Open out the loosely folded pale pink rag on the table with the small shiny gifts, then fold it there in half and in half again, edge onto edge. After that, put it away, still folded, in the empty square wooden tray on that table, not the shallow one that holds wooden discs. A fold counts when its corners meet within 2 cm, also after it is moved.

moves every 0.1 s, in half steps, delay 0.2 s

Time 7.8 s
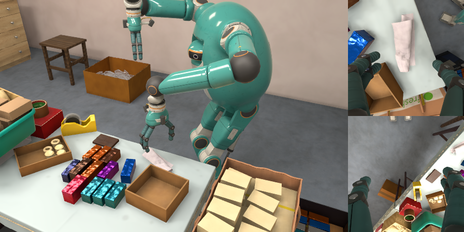C532 R458613560499600500521500402126t500425646i512574647m488574647e458581630 L485673477500600499582501557091t500557646i512449647m488449647e552588457

L504530498500502500500t500492500i500511500m500511500
L503528497t500491500i500512500m500512500
L503526497t500491500i500512500m500512500
L503524497t500491500i500512500m500512500
L503520497500502500500t500490500i500507500m500507500
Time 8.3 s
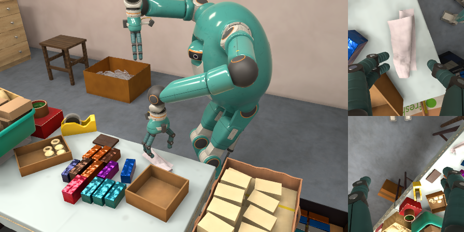C532 R458613560499600500521500402126t500425646i512574647m488574647e458581630 L485681476500600500583501556063t500545646i512466647m488466647e551592457

L501514498t500489500i500506500m500506500
L500508500t500488500i500505500m500505500
Li500501500m500501500
Lt500491498i500508498m500508498
Lt500496500i500501500m500501500
